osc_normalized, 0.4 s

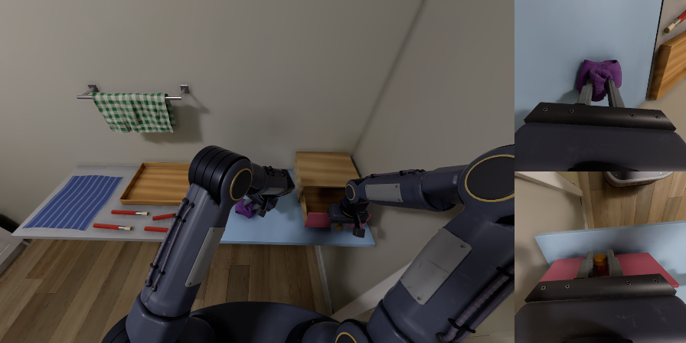R 416 -280 837, 5 0 -100, 0 100 0, 25. L 517 44 817, 19 49 -85, 31 79 53, 26. Base. Camera 54 1 1483, 70 2 -71, 3 -100 0

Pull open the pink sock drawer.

[-0.199, 0.003, 0.000, 0.000, 0.000, 0.000, 0.16, -0.022, -0.058, 0.137, 0.000, 0.000, 0.000, 0.53, 0.000, 0.000, 0.000]
